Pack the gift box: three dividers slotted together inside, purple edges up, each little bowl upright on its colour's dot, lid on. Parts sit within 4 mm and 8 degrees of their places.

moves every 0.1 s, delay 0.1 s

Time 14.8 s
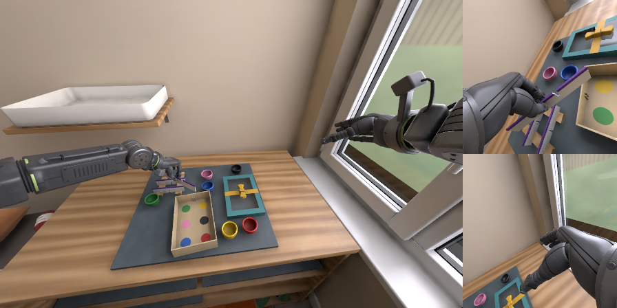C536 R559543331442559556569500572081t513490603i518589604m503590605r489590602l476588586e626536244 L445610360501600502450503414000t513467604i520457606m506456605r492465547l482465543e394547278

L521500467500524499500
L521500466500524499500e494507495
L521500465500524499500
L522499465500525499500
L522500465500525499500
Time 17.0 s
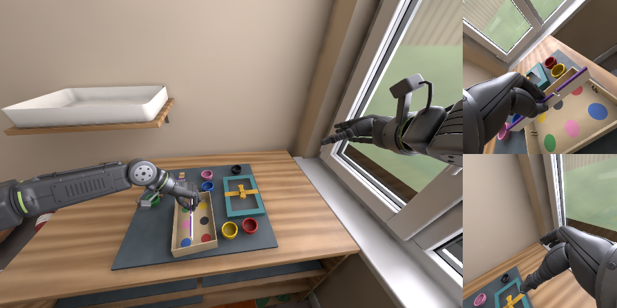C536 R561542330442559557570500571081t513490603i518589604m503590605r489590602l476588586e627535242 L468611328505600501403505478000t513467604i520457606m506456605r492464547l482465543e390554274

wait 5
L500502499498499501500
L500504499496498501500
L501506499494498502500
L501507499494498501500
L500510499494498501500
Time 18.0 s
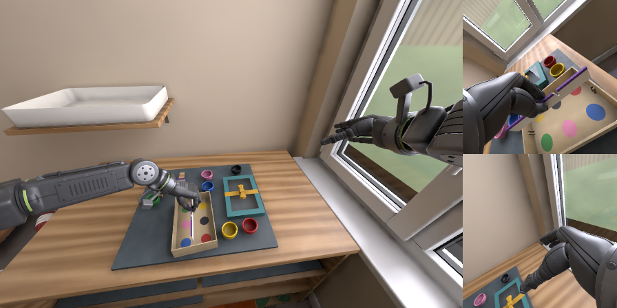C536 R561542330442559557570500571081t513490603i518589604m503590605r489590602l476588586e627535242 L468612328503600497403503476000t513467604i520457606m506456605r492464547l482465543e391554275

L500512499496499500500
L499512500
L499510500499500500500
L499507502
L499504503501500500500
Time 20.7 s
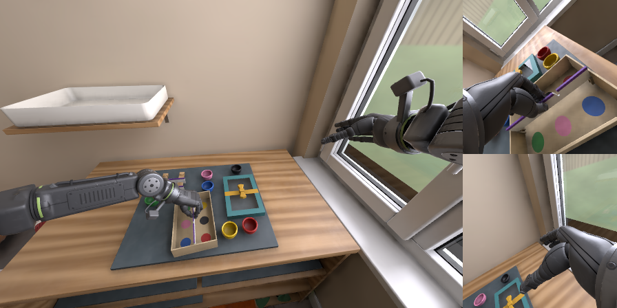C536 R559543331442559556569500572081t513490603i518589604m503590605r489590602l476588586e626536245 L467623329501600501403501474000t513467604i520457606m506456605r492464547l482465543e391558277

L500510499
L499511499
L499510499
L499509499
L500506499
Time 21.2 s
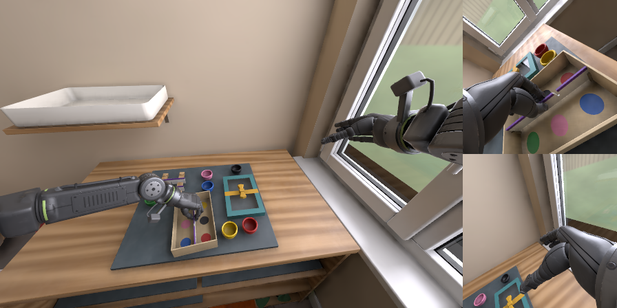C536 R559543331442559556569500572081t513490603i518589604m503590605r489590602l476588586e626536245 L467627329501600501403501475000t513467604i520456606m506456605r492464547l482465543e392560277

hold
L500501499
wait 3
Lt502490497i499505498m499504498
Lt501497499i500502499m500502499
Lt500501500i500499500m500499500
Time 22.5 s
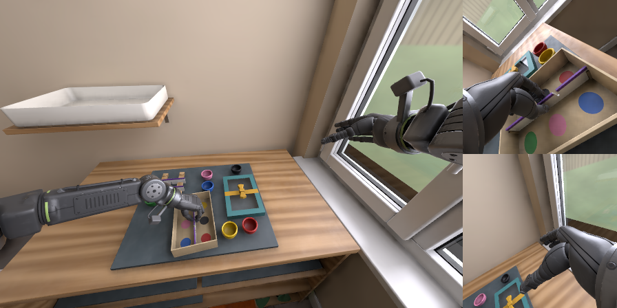C536 R559543331442559556569500572081t513490603i518589604m503590605r489590602l476588586e626536245 L467629329501600501403501474004t513470605i521454606m506453605r492464547l482465543e392561277

Lt500505500r500502505l500502504
Li500496500r500501504l500501503
Ll500500502
Lr500500502l500499503
hold
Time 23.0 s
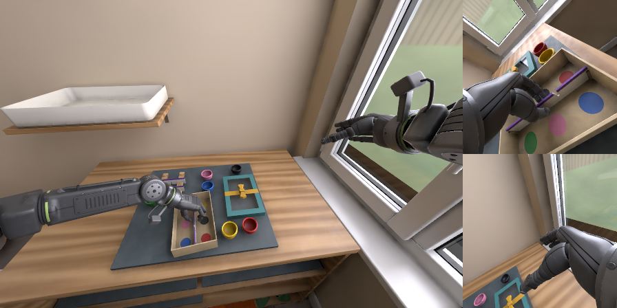C536 R559543331442559556569500572081t513490603i518589604m503590605r489590602l476588586e626536245 L467629329501600501403501474018t513476605i520445606m506445605r492466552l482467547e392561277

Lr500500502
L500498499
L500493499r500500503l501501501
L499486499
L499477499
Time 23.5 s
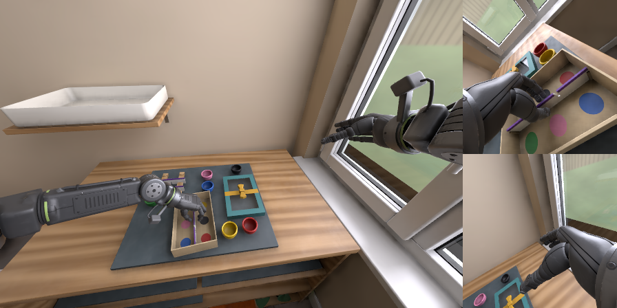C536 R559543331442559556569500572081t513490603i518589604m503590605r489590602l476588586e626536245 L467628329501600501403501475019t513476605i520445606m506445605r492466555l482467549e392561277

L498470501e497487497
L495471507500499499500e498488498
L491475514499496498500e499489498
L489485516498490497500e499496499
L489492516496484495500e497499497
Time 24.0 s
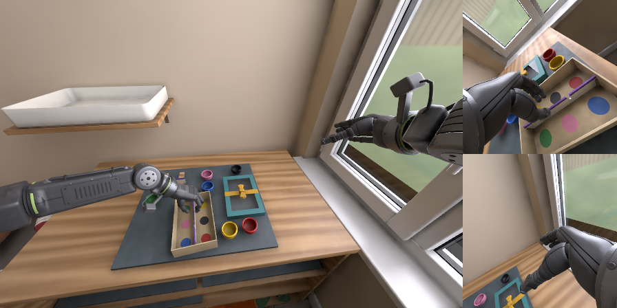C536 R559544331442559556569500572081t513490603i518589604m503590605r489590602l476588586e626537245 L465618332502600501404502472019t513476605i520445606m506445605r492466556l482467550e391557276

L488497517496480494500e496500495
L486500520495478494500e498501498
L483501523495477494500e499502499
L482501525496477493500e499502499
L481502526496477493500
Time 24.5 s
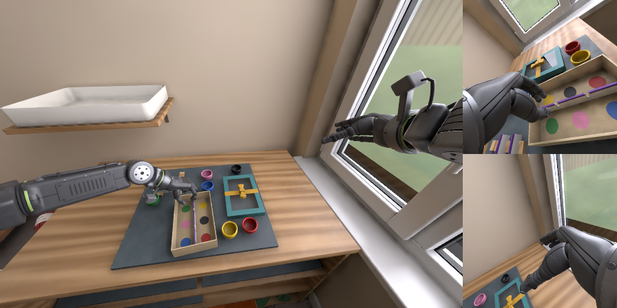C536 R559543331442559556569500572081t513490603i518589604m503590605r489590602l476588586e626536245 L460616340511599496416507446019t513476605i520445606m506445605r492466556l482467550e390556275

L481502526496477493500
L481502527496477494500
L482502527495477494500
L482502527495477494500
L482502526496477494500
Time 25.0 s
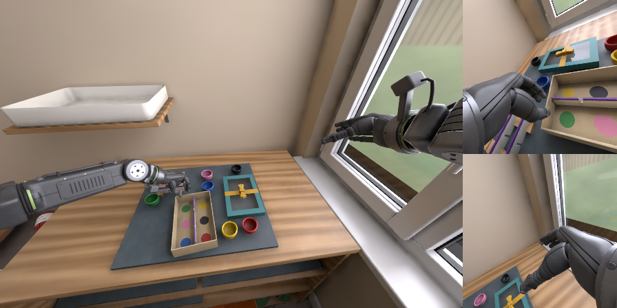C536 R559543331442559556569500572081t513490603i518589604m503590605r489590602l476588586e626536245 L453618351522597494439509421019t513476605i520445606m506445605r492466556l482467550e390557275

L481502526496477494500e506496506
L481501526496477493500
L481501527496477493500
L481502527496477494500
L482502527496477494500
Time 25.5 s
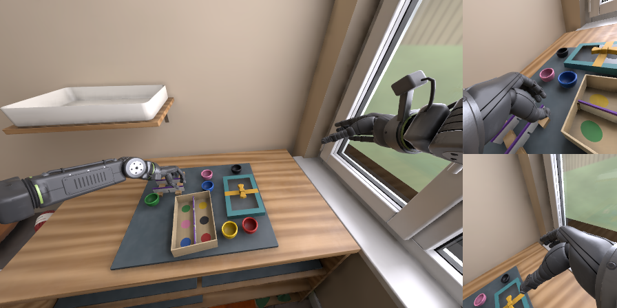C536 R559543331442559556569500572081t513490603i518589604m503590605r489590602l476588586e626536245 L445618362533594497468508406019t513476605i520445606m506445605r492466556l482467550e392556277

L482502526495477494500
L482501526496477494500
L482501525496477494500
L484501522496480495500e514496512
L487502518497483495500e513495510
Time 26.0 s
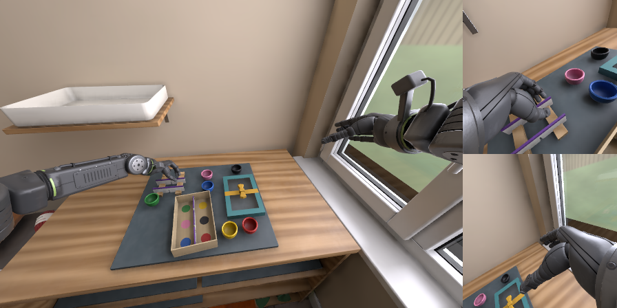C536 R559543331442559556570500572081t513490603i518589604m503590605r489590602l476588586e626536244 L438619373541591502500502400019t513476605i520445606m506445605r492466556l482467550e396555282

L492501512498489497500e510496507
L495500506e505499503
hold
L499499500500499500500
hold
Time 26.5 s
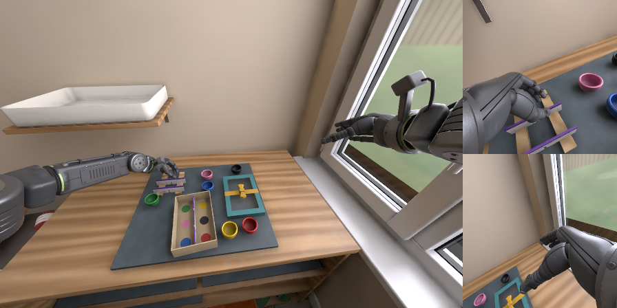C536 R559543331442559556569500572081t513490603i518589604m503590605r489590602l476588586e626536244 L435620378544590505513500401019t513476605i520445606m506445605r492466556l482467550e400554284

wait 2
L500507498
L501515497
L501522497
L501523498
L500517499501499501500
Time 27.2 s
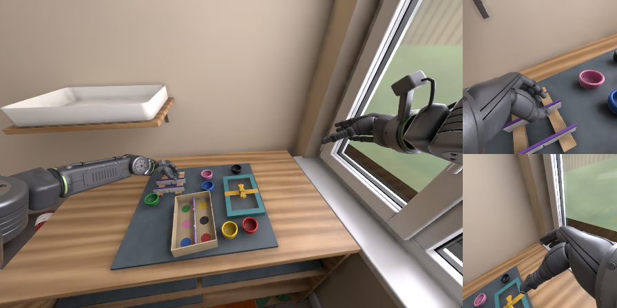C536 R559543331442559556569500572081t513490603i518589604m503590605r489590602l476588586e626536244 L436624377544590505513500401019t513476605i520445606m506445605r492466556l482467550e400556285

L500511499
L500504499
L500501499500500500500
hold
hold
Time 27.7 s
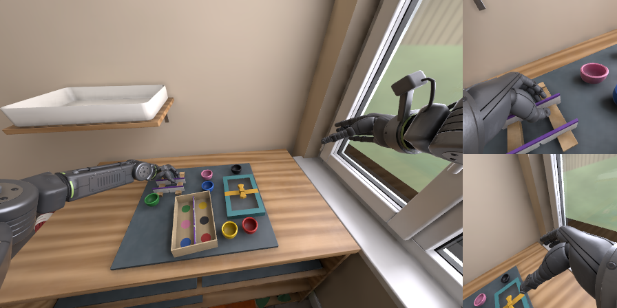C536 R559543331442559556569500572081t513490603i518589604m503590605r489590602l476588586e626536244 L436628377543590506514500401019t513476605i520445606m506445605r492466556l482467550e401559286

hold
hold
Lt500495500i500506500m499505500
hold
Lt500495500i500506500m500505500
Lt500495500i500507500m500505500
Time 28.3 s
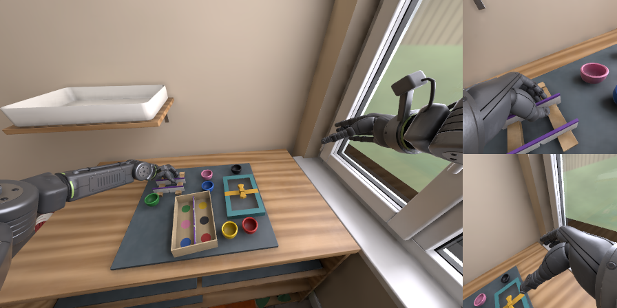C536 R559543331442559556569500572081t513490603i518589604m503590605r489590602l476588586e626536244 L436628377543590506514500401012t513473605i520449606m505448605r492466556l482467550e401559286

Lt500495500i500506500m500505500
Lt500495500i499506500m500505500
Lt500495500i499504499m500506500
Lt500497499m500501499
Lt500492497i499505498m500502498r500500498l500500499
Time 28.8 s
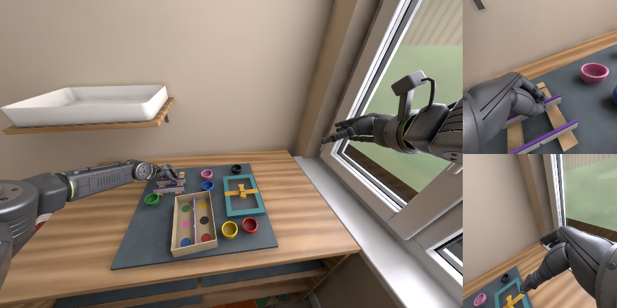C536 R559543331442559556569500572081t513490603i518589604m503590605r489590602l476588586e626536244 L436628377543590506514500401001t513468605i520456606m505455606r492466556l482467550e401559286

Lt501487494i498507497m500504496l500500498
Lr500500497
Li498508497m499505498l501500498
Lt501488496r500500498l501500498
Lr500500498
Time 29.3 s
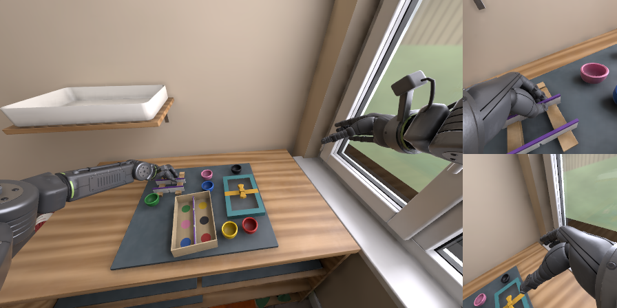C536 R559543331442559556569500572081t513490603i518589604m503590605r489590602l476588586e626536244 L436628377543590506514500401000t513467604i520456606m506455604r492466553l482467548e401559285

Lr499500498l500500498
hold
Lm500504498r500500498l500500498
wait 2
Lr500499498l500499499
L500495499
L500488499
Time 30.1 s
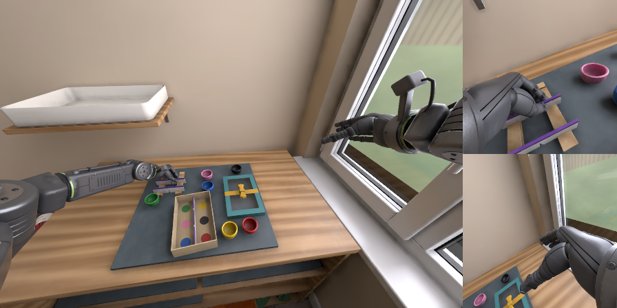C536 R559543331442559556569500572081t513490603i518589604m503590605r489590602l476588586e626536244 L436628377543590506514500401000t513467604i521457606m505456605r492466549l482467544e401559285

L499477499
L500466499
L503461495r499499499l500499499e495474494
L508462488e493474493
L517470479500499500500e492473490
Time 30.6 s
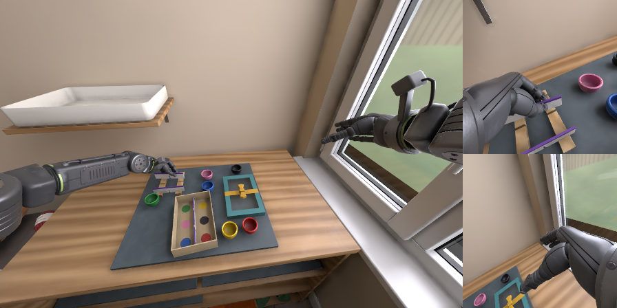C536 R559543331442559556569500572081t513490603i518589604m503590605r489590602l476588586e626536244 L436618377543590506514500401000t512467604i521457606m505455605r492465548l482466543e400553284

L526479468501498500500e488478486
L534489459501496500500e484492484
L540494452502496500500e482502483
Re499498499 L543496449502495500500e483510487
L545497448502495500500e488512490
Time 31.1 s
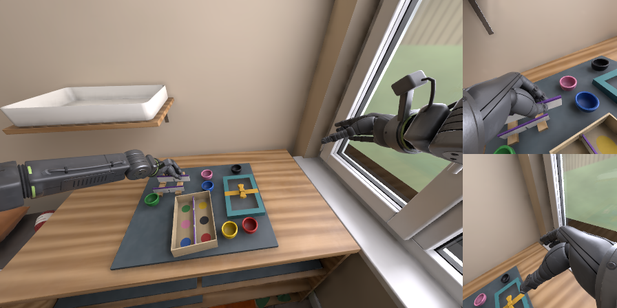C536 R559543331442559556569500572081t513490603i518589604m503590605r489590602l476588586e626537245 L448611363542590509518501402000t512467604i521457606m505455605r491465547l482465543e394546278

L545497448503495499500t503487496r500499499e495509496
L545498448503495499500e500508501
L541499453502496499500e502508504
L533499461501497500500
L523501473
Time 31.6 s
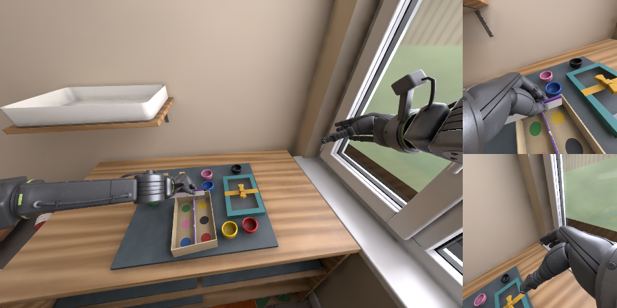C536 R559543331442559556569500572081t513490603i518589604m503590605r489590602l476588586e626536244 L466611343541590515524505403000t513467605i521457606m505455605r491464547l482465543e392550276

L513503484500499500500
L506505492
L501505497
L500503499
L499502499
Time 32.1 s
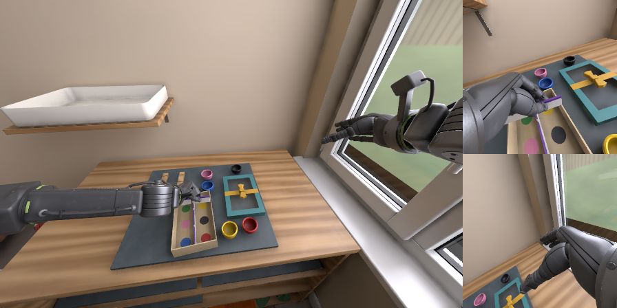C536 R559543331442559556569500572081t513490603i518589604m503590605r489590602l476588586e626536244 L471612338541590515526505404000t513467605i521457606m505455605r491464547l482465543e393552278

hold
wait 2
L500500499
Li498506498
hold
Lt502488495
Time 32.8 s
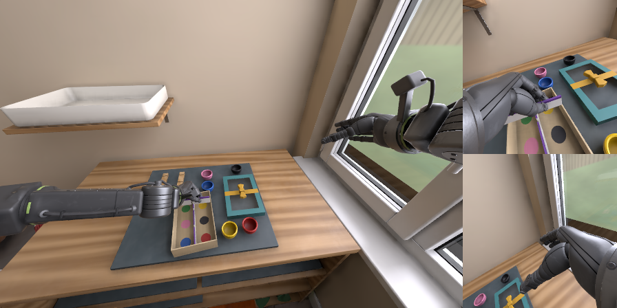C536 R559543331442559556569500572081t513490603i518589604m503590605r489590602l476588586e626536244 L471613338541590515526505403000t513467605i521457606m505455605r491464547l482465543e393553278

hold
hold
hold
hold
hold
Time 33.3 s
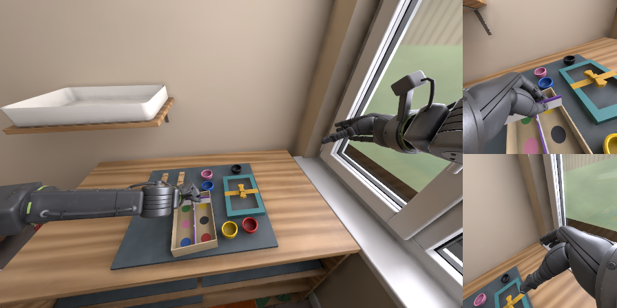C536 R559543331442559556569500572081t513490603i518589604m503590605r489590602l476588586e626536244 L471613338541590515526505403000t513467604i521456606m505455605r491464547l482465543e393553278

L499499499500499498500
L499500499500498496500
L499500500500496493500
L499500500500494491500
L499500500500494491500
L499502500500495493500
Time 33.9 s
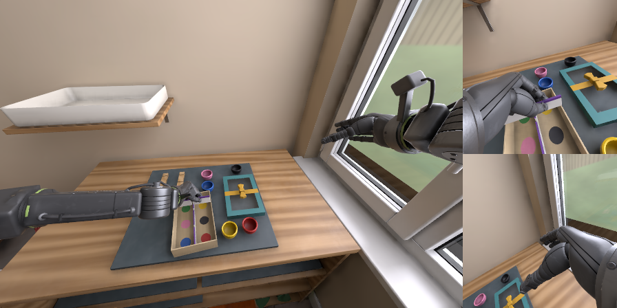C536 R559543331442559556569500572081t513490603i518589604m503590605r489590602l476588586e626536244 L471613339546587517530503405000t513467604i521456606m505455605r491464547l482465543e392554277

L499505500501497494500
L499509499501499495500
L498511498
L498509498e499504499
L496506498
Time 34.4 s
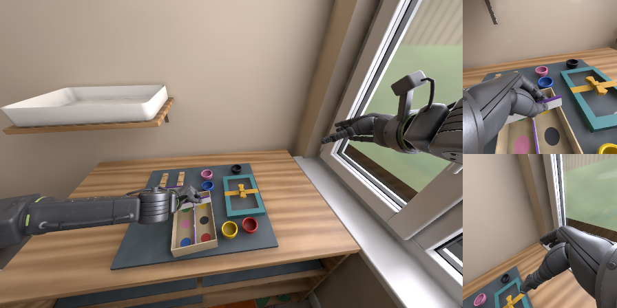C536 R559543331442559556569500572081t513490603i518589604m503590605r489590602l476588586e626536244 L471615339552583519534501406000t513467604i521456606m505455605r491464547l482465543e390559276

L496504499500500501500
L497504499499500504500
L499505499499500506500
L501506500498500508500
L503507500498500509500
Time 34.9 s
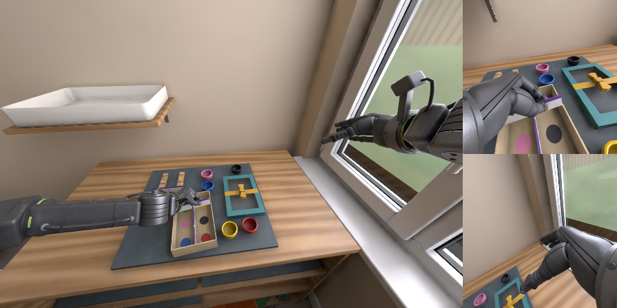C536 R559543331442559556569500572081t513490603i518589604m503590605r489590602l476588586e626536244 L470618339550584519534501406000t513467604i521456606m505455605r491464547l482465543e391559276

L504508500498500508500
L504510499499500506500
L502511499
L501513499
L500514499
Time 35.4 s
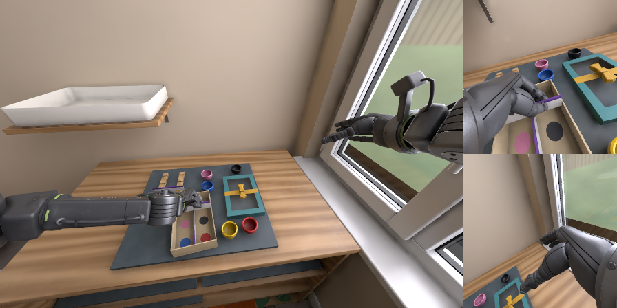C536 R559543331442559556569500572081t513490603i518589604m503590605r489590602l476588586e626536244 L471622339542589517533502406000t513467604i521456606m505455605r491464547l482465543e395559280

L499515499
L499513499e504505503
L500509499e504503503
L500506499
hold
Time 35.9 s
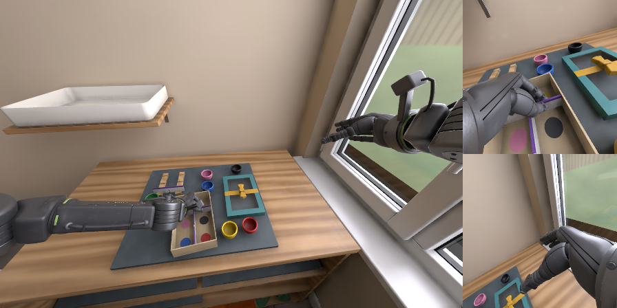C536 R559543331442559556569500572081t513490603i518589604m503590605r489590602l476588586e626536244 L471627339541590517533502406000t513467604i521456606m505455605r491464547l482465543e396562281

hold
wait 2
Lt502491497i499505498m500504498
Lt501497499i500502499m500501499
Lt500501500i500499500m500499500
Lt500501500i500499500m500499500
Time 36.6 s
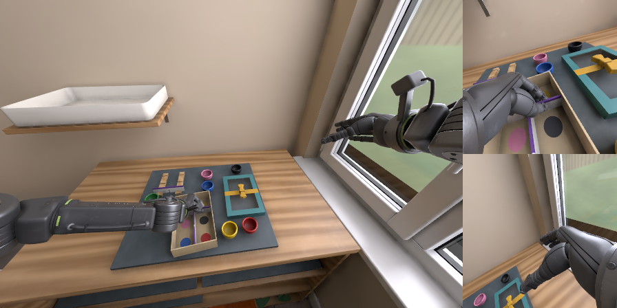C536 R559543331442559556569500572081t513490603i518589604m503590605r489590602l476588586e626536244 L471628339541589517533502406000t513467604i521456606m505454605r491464547l482465543e396562281

Lt500502500i500498500m500498500
Lt500502500i500497500m500497500
Lt500506500i499493500m500494500r500501501l500500501
Lt500508500i500490500m500493500
Lt500506500i499492499r500502505l500502504
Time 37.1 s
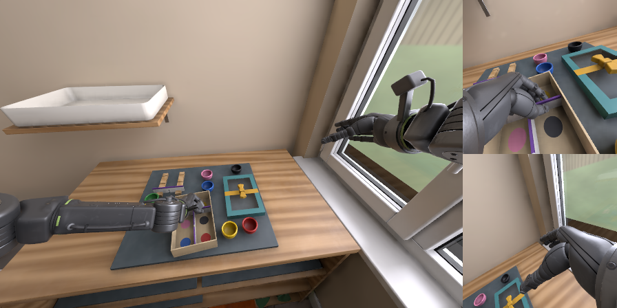C536 R559543331442559556569500572081t513490603i518589604m503590605r489590602l476588586e626536244 L471628339541589517533502406006t513471604i521452606m505451605r491464547l482465543e396562281

Lr500501504l500501503
Ll501501505
Lr500500505
Ll501501503
Lr500501503l500500501
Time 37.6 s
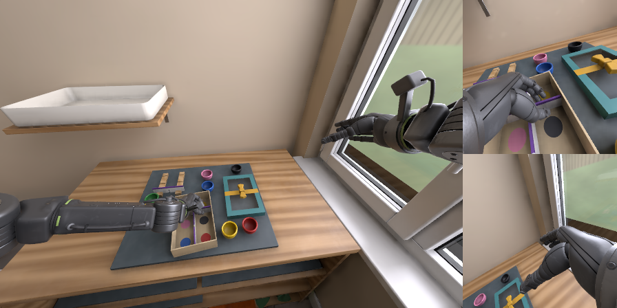C536 R559543331442559556569500572081t513490603i518589604m503590605r489590602l476588586e626536244 L471628339541589517533502406019t513476604i520444605m505445605r491466552l482467548e396562281

L499498500i500501500r500500501l500500501
L499493499l500500501
L499486499
L500478499
L499471500
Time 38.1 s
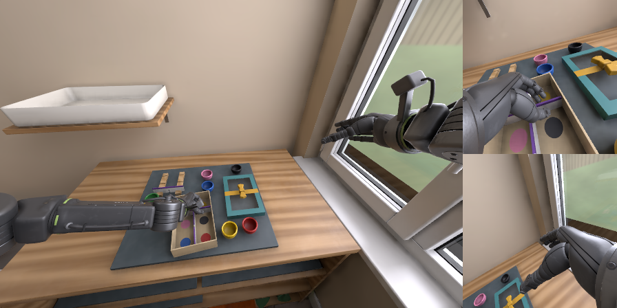C536 R559543331442559556569500572081t513490603i518589604m503590605r489590602l476588586e626536244 L471627339541589517533502406018t513477604i520445605m505445605r492466555l482467550e395561281

L492472506500500501500
L483476513499502503500
L471486523498505505500e493479492
L462495531497507508500e497480495
L455501537497508509500e499482497
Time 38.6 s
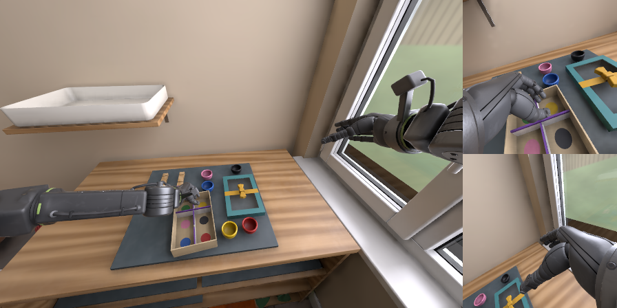C536 R559543331442559556569500572081t513490603i518589604m503590605r489590602l476588586e626536244 L466617342539591515531502405018t513477604i520445605m505445605r492466555l482467550e393554279

L451503540497509510500
L450503541497509510500
L451503540498509510500
L457502535498507509500
L466501528499506507500
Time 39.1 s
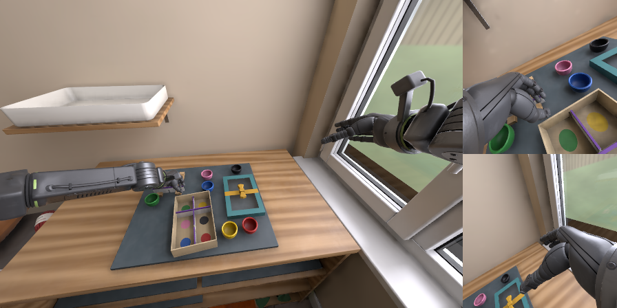C536 R559543331442559556569500572081t513490603i518589604m503590605r489590602l476588586e626536244 L447619358528596506519500402018t513477604i520445605m505445605r492466555l482467550e394548278

L478501517
L488500509500502503500
hold
L498500500
hold
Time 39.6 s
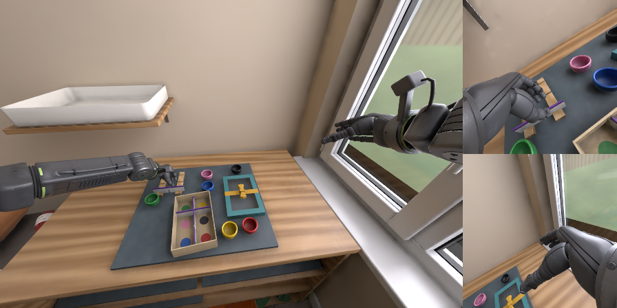C536 R559543331442559556569500572081t513490603i518589604m503590605r489590602l476588586e626536244 L437619365522597503514500401018t513477604i520445605m505445605r492466555l482467550e396548280

hold
hold
L500508498
L501516497500500499500
L501522497e499518501
L500523498
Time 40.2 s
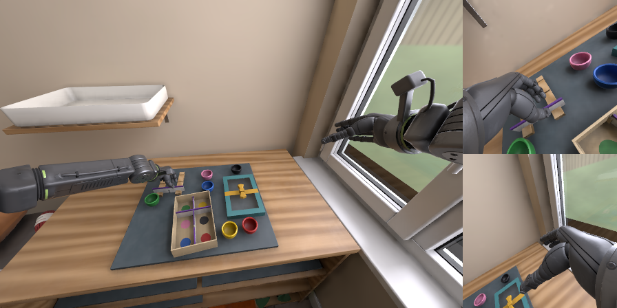C536 R559543331442559556569500572081t513490603i518589604m503590605r489590602l476588586e626536244 L437623365522597503514500401018t513477604i520445605m505445605r492466555l482467550e396549281

L500517499
L500511499
L500504499
hold
hold
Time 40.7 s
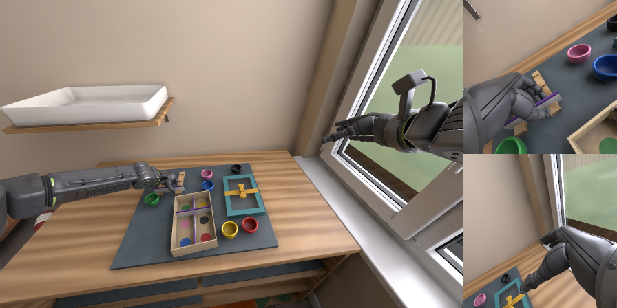C536 R559543331442559556569500572081t513490603i518589604m503590605r489590602l476588586e626536244 L438628365523597503514500401018t513477604i520445605m505445605r492466555l482467550e396554281

Lt500497500i500502500m500503500
L499499499t500495500i500504500m500505500
hold
L499499499t500495500i500504500m500505500
Lt500496500i500504500m500505500
Lt500496500i500504500m500505500
Lt500495500i500504500m500505500
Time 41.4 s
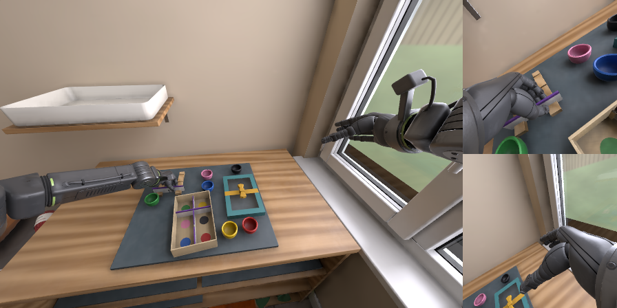C536 R559543331442559556569500572081t513490603i518589604m503590605r489590602l476588586e626536244 L437628365523597503514500401006t513470605i520450605m505452605r492466555l482467550e396554281

Lt500495500i500504500m500505500
Lt499500500i500505500m500501500
Lt500498499m500502499
Lt500493498i499501499m499504498l500500499
L500499499t501487496i499502498m499506497r500500498l500500498
